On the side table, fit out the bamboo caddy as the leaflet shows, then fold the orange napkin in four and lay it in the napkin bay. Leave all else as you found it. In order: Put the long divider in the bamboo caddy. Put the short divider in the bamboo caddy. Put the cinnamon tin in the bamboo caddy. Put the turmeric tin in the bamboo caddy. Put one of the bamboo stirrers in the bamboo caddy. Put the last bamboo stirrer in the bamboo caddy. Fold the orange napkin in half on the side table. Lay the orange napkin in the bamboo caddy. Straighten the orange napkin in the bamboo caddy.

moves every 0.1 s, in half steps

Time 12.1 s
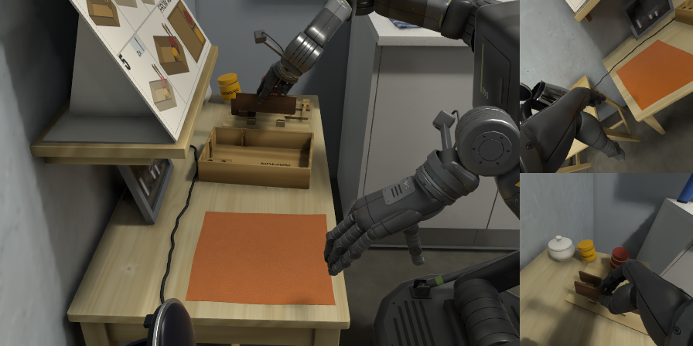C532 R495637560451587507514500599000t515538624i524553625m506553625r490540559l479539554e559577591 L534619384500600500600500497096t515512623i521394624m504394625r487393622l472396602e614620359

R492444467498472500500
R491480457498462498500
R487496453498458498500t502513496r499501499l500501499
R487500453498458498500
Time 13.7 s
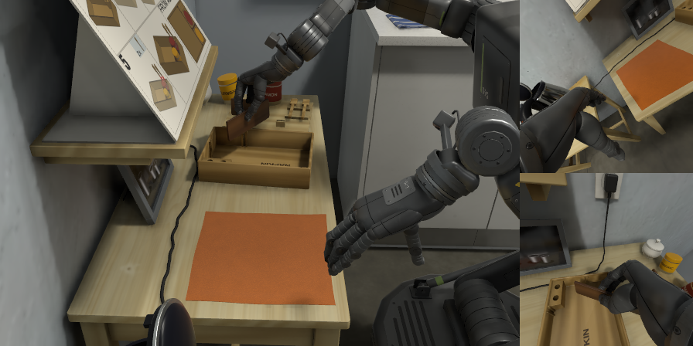C532 R485631521476589460419505559000t515538624i524553625m506553626r490542556l478542551e559573591 L534619384500600500600500497096t515512623i521394624m504394625r487393622l472396602e614620359

R485500451498458500500
R487498453498458498500
R487500455498460498500e489500483
R488498461498466500500e489498483
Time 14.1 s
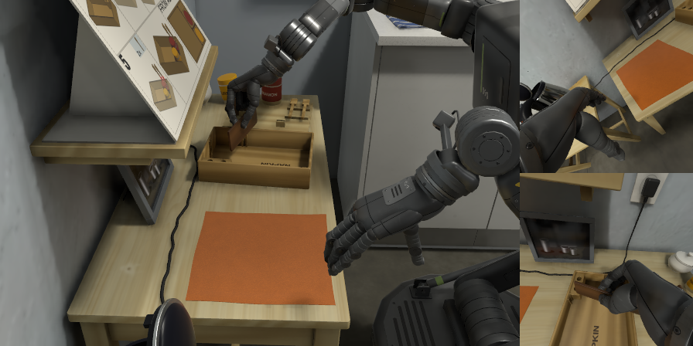C532 R482632512489589455407507535000t515538624i524553625m506553626r490542556l478542551e557574589 L534619384500600500600500497096t515512623i521394624m504394625r487393622l472396602e614620359

R490500469498474500500
R495498482498484500500
R499496492498492500500
hold
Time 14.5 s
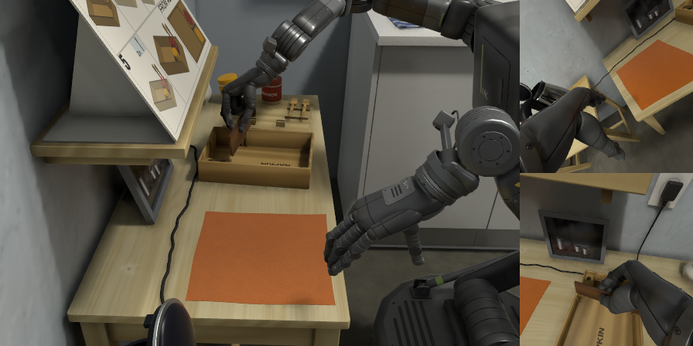C532 R481632508494588453404507525000t515538624i524553625m506553626r490542556l478542551e556574587 L534619384500600500600500497096t515512623i521394624m504394625r487393622l472396602e614620359

hold
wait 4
R504500502
hold
hold
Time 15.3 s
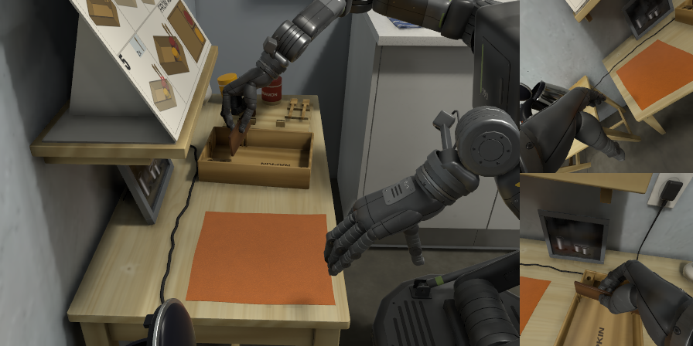C532 R481632508494588453404507526000t515538624i524553625m506553626r490542556l478542551e556574587 L534619384500600500600500497096t515512623i521394624m504394625r487393622l472396602e614620359

hold
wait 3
R502496500504496502500
R500496500508492505500
R500496498512490507500
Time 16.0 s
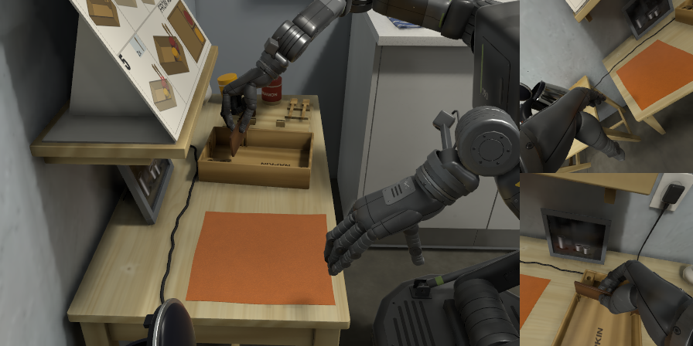C532 R481632508494589455403505524000t515538624i524553625m506553626r490542556l478542551e556574587 L534619384500600500600500497096t515512623i521394624m504394625r487393622l472396602e614620359

R500496498511490509500
R502494496511490509500
R500496498510490507500
R502502500508492505500
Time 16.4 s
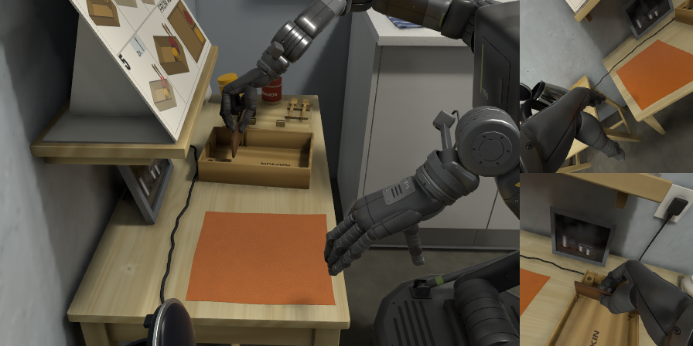C532 R481632508492592462401498516000t515538624i524553625m506553626r490542556l478542551e555573586 L534619384500600500600500497096t515512623i521394624m504394625r487393622l472396602e614620359

R502512502
R502516500
R502518500498500500500
R502512502494502502500
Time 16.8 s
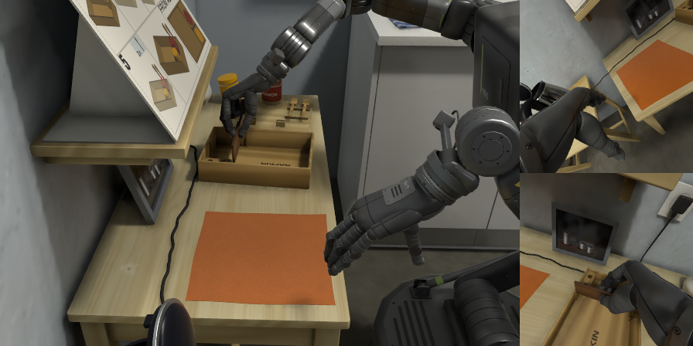C532 R481635507492592462401498515000t515538624i524553625m506553626r490542556l478542551e555574585 L534619384500600500600500497096t515512623i521394624m504394625r487393622l472396602e614620359

R502510506490502501500
R504510506488500501500
R503512508488500501500
R504516504
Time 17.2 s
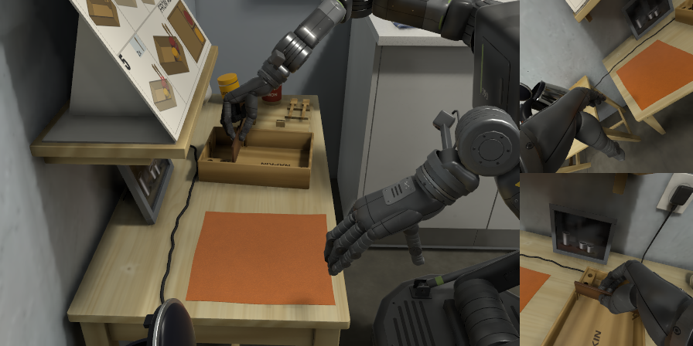C532 R481637508491589456401498516000t515538624i524553625m506553626r490542556l478542551e556578588 L534619384500600500600500497096t515512623i521394624m504394625r487393622l472396602e614620359

R502518502
R502514502
R502506504
hold
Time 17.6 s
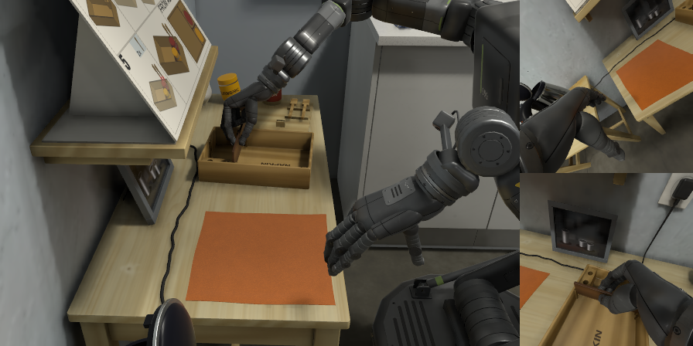C532 R481640508491589455401498516000t515538624i524553625m506553626r490542556l478542551e556580588 L534619384500600500600500497096t515512623i521394624m504394625r487393622l472396602e614620359

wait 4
R502496502
hold
hold
R502510502
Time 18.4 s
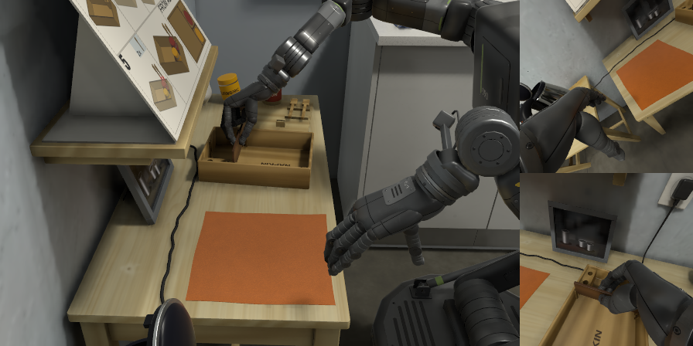C532 R481640508491589455401498516000t515538624i524553625m506553626r490542556l478542551e556580588 L534619384500600500600500497096t515512623i521394624m504394625r487393622l472396602e614620359

R502522502
R502532502
R502530502t500513496i497493498m500492496r500501500
R502524502
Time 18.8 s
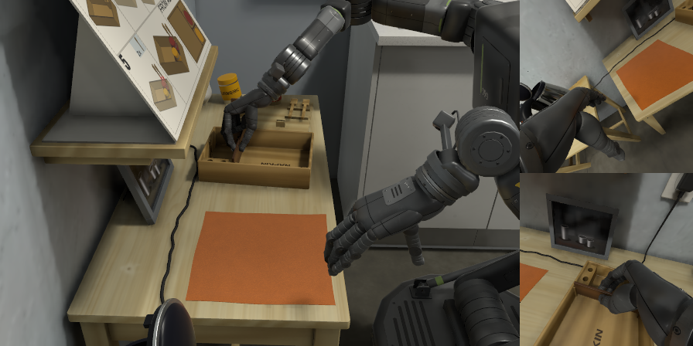C532 R481645508491589455401498516000t515538624i524553625m506553626r490542556l478542551e556583588 L534619384500600500600500497096t515512623i521394624m504394625r487393622l472396602e614620359

R502514502
R502506502
hold
hold
hold
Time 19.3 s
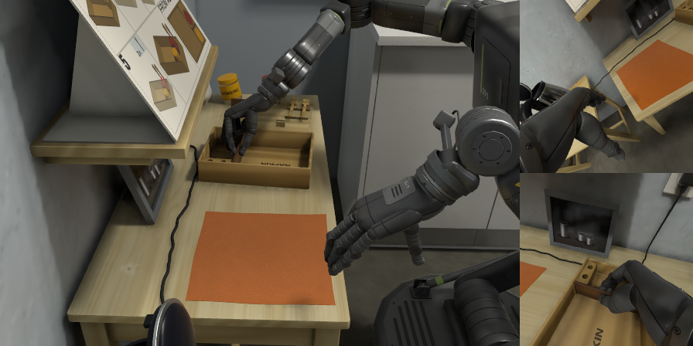C532 R481647508491589455401498516002t515537625i523553626m507554626r490543556l478542551e556584588 L534619384500600500600500497096t515512623i521394624m504394625r487393622l472396602e614620359

hold
Rt501507498i500497499m500496498
R502496500t499500500i500499500m500499500
Rt500499500i500501500m500501500
R502492500t500498500i499502500m500502500
R502476500t500498500i499502500m500502500
R502452502t500498500i500503500m500503500e504468502
R501426510500504500500t500493500i500509500m500509500r500499502l500500502e508454506
